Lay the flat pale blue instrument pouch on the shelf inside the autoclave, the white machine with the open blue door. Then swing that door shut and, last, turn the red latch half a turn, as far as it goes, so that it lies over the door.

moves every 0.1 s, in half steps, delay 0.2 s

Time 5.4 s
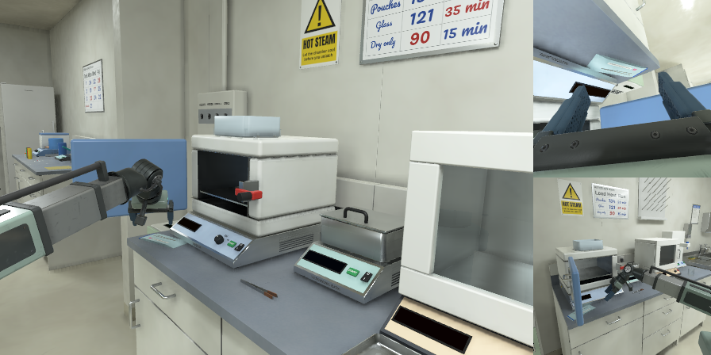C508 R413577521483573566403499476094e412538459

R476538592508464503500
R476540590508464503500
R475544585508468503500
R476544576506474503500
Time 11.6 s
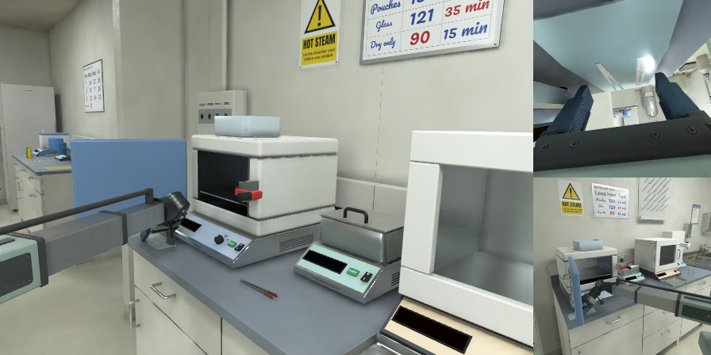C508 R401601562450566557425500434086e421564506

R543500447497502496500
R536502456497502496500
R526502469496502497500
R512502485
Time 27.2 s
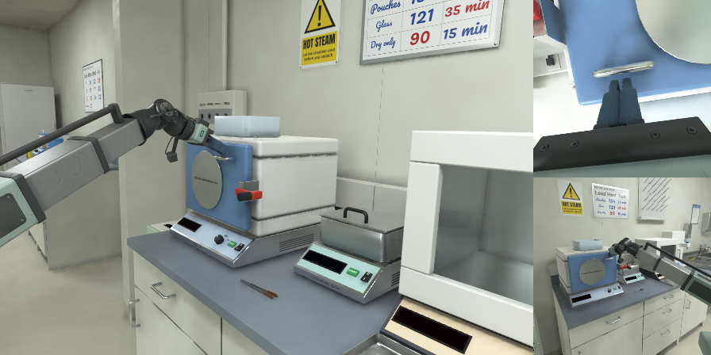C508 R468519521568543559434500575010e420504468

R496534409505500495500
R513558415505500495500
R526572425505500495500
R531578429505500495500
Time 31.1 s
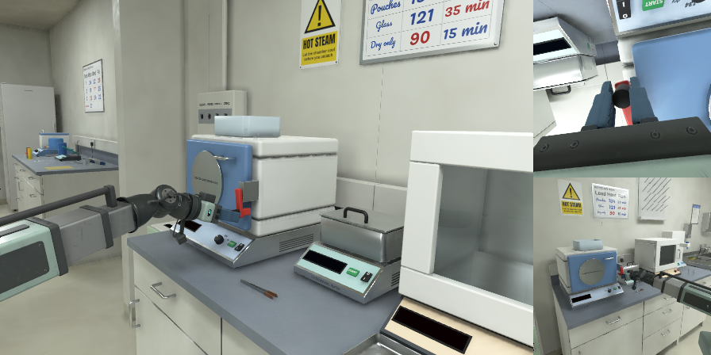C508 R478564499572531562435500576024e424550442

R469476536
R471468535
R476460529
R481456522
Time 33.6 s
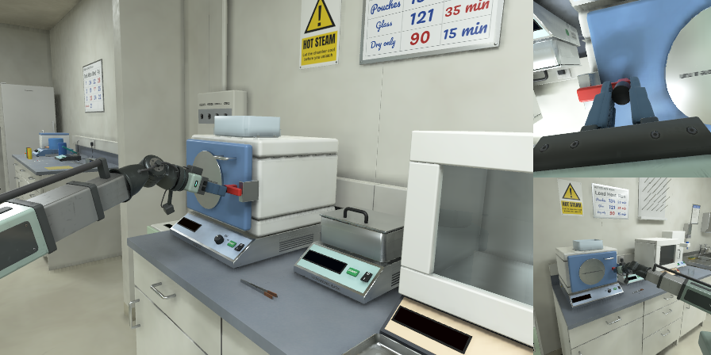C508 R468548511572532562435500576024e416536454

hold
hold
R500500500500500500540
R489498491500500498540
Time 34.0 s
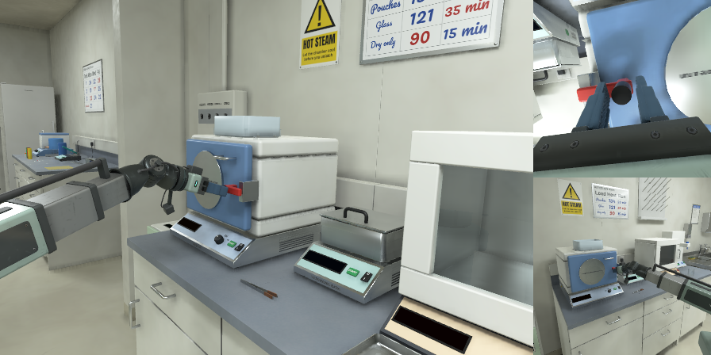C508 R468548511572532562435500576038e416536454

R471494478502500498540
R447492457502500500538
R429496440500500500500
R420498431
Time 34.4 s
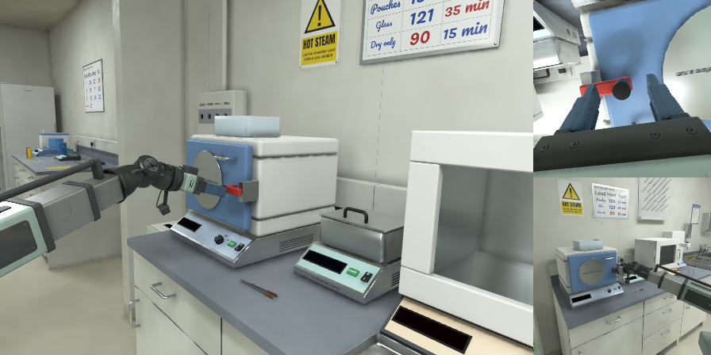C508 R465548509572531562435500576065e413536451

R420502431
R435500445
R451500457
R471500476
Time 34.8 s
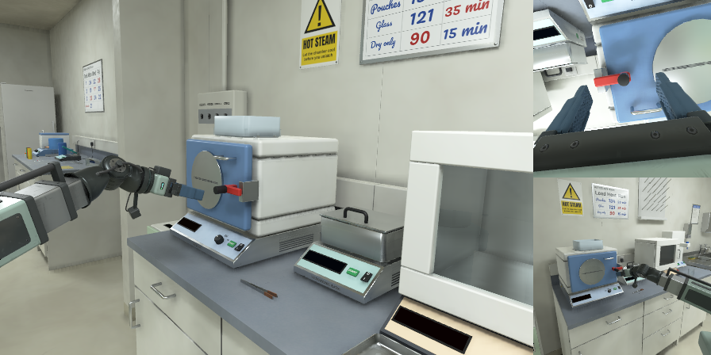C508 R448547494572531562435500576093e399536438

hold
hold
hold
hold
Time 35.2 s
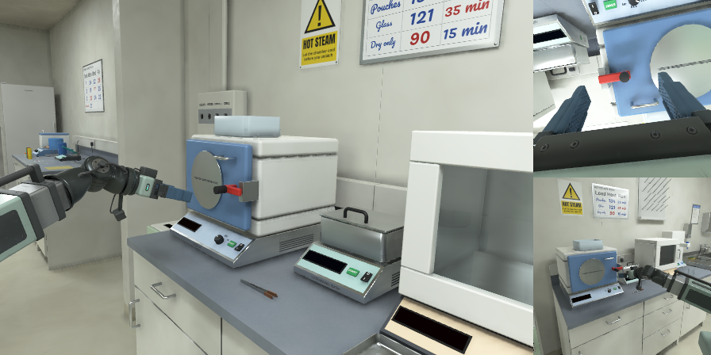C508 R443547490572531562435500576094e393537432

hold
hold
hold
hold
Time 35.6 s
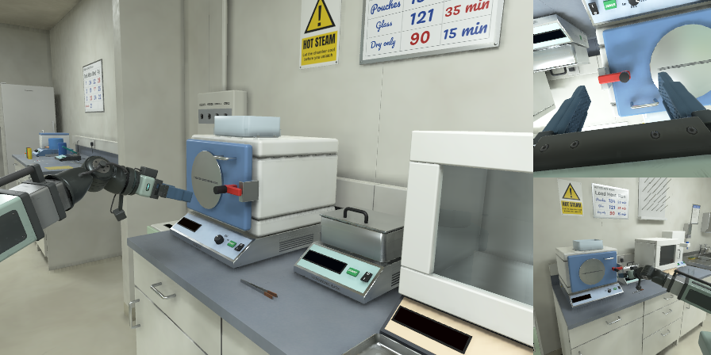C508 R443547490572531562435500576094e393536432

hold
hold
hold
hold
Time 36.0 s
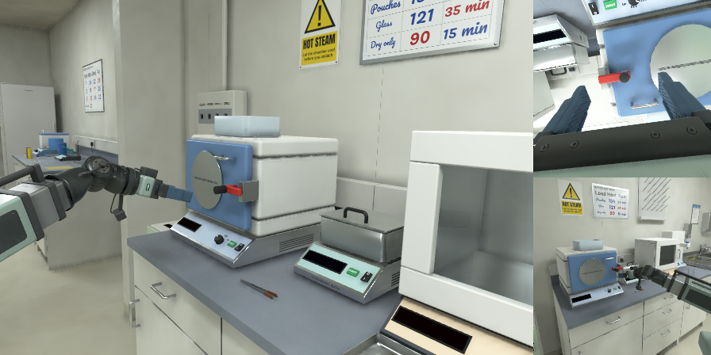C508 R443547490572531562435500576094e393536432

done
